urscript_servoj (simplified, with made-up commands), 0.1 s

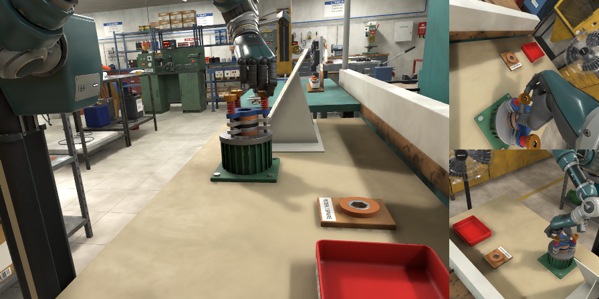R joints 124 13 -124 96 100 -95 144, 529 -63 169, 0 -1 -100, 27 -96 1, 10, tips 18 29 106, 18 65 107, 6 43 70, -10 40 62, -21 39 56. Torso joints 609. Base. Camera 484 -772 264, -6 96 -28, 100 5 -7
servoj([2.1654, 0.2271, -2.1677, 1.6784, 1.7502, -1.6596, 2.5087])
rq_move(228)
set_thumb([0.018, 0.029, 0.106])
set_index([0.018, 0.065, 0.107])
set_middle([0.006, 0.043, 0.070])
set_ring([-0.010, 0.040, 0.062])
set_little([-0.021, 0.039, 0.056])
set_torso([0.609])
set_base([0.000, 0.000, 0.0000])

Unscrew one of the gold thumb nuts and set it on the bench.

servoj([2.1804, 0.2833, -2.1576, 1.7673, 1.6455, -1.5831, 2.3726])
rq_move(255)
set_thumb([0.019, 0.045, 0.098])
set_index([0.021, 0.048, 0.098])
set_middle([0.006, 0.043, 0.067])
set_ring([-0.010, 0.040, 0.059])
set_little([-0.021, 0.039, 0.054])
set_base([0.000, 0.000, 0.0001])
